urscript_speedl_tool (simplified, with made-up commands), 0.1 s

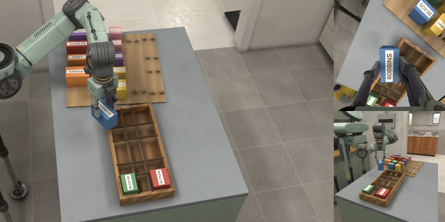R -120 1102 927, -1 100 0, 72 0 70, 43. Base. Camera 2136, 6 76 64, 100 -8 0

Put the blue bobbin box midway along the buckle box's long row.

speedl(in_tool([-0.257, 0.002, 0.041, 0.00, 0.01, 1.14]), a=5)
rq_move(180)
set_base([0.000, 0.000, 0.00])
